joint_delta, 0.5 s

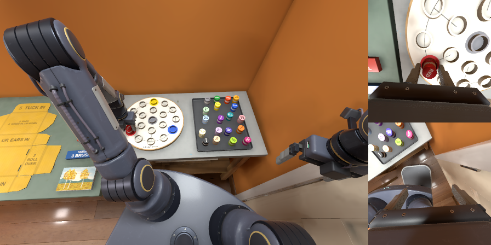R joints -19 -16 -2 120 -20 83 21, 261 -228 314, 0 0 -100, 0 -100 0, 110. L joints 22 23 -26 120 -9 24 -14, 287 431 47, 0 0 -100, 39 -92 0, 44. Torso joints 530. Base. Head 22 58. Camera 35 26 729, 49 20 -85, 38 -93 0

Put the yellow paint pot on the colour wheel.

R500501500500500500500500 L442451479499474560542500 B500500500 E500500
